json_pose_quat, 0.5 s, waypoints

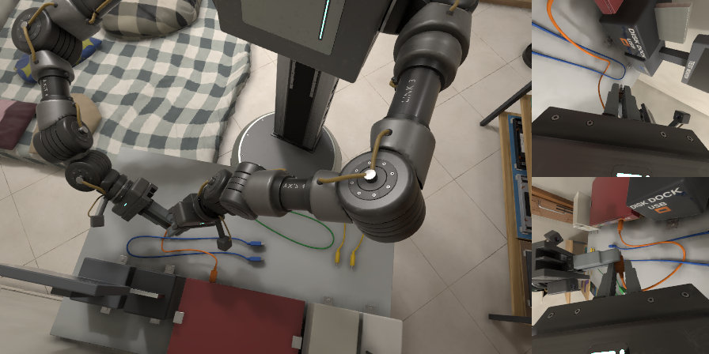R 586 -80 123, 6 84 -54, 51 -49 -70, 16. L 597 -56 126, 51 -50 -70, 50 -49 71, 8. Base. Camera 632 200 885, -31 -16 -94, -45 89 0
{"right": {"position": [0.586, -0.080, 0.123], "rotation": [0.454, -0.850, -0.220, -0.154], "gripper": 0.016}, "left": {"position": [0.597, -0.056, 0.126], "rotation": [0.356, 0.850, 0.358, 0.150], "gripper": 0.008}, "base": [0.000, 0.000, 0.000]}

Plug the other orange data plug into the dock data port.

{"right": {"position": [0.586, -0.080, 0.124], "rotation": [0.455, -0.849, -0.220, -0.154], "gripper": 0.000}, "left": {"gripper": 0.025}}
